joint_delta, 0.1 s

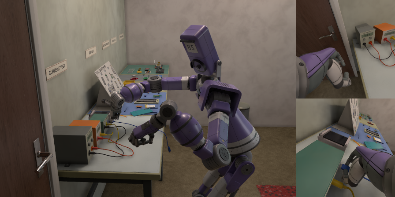R joints 109 21 -97 63 -121 97 -37, 643 -206 969, 27 5 -96, -9 -99 -7, 5, tips 17 32 106, 18 60 108, 7 45 63, -10 43 56. L joints 36 55 27 116 68 -99 27, 431 393 1101, 5 -28 -96, -98 -17 0, 12, tips 17 -28 107, 17 -66 107, 6 -44 74, -10 -40 66. Torso joints 461. Base. Camera 390 1533 1667, 1 -96 -29, -100 0 -2

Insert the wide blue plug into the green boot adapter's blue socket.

R498485499468499491485495t502516491i504482488m500500501r500500501 L502501497498499501500501t501501501i500499500m500500499r500500500 B500500500
